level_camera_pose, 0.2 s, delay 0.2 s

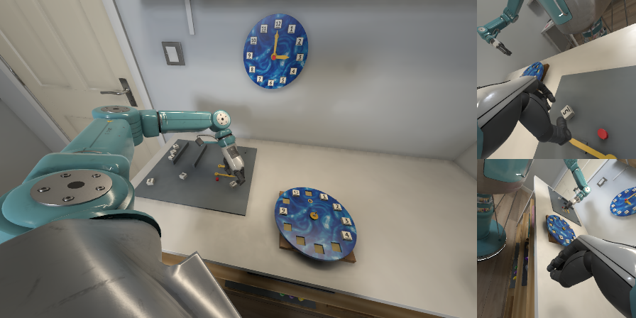R 475 359 2, 0 100 0, -68 0 73, 0, tips 11 43 121, 22 48 125, 3 51 126. L -17 458 410, 0 100 0, -60 0 80, 24, tips 17 -20 106, 16 -73 108, 7 -44 74. Base. Head 47 41. Camera 501, 0 66 76, 100 0 0
R619590251500600500432500573000t500500500i500500500m500500500 L496615352500600500440500580024t500500500i500500500m500500500 B500500500 E500500

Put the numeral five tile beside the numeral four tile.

Rt499500500i500499500m500499500 L496616352500600500440500580023t500498500i500503500
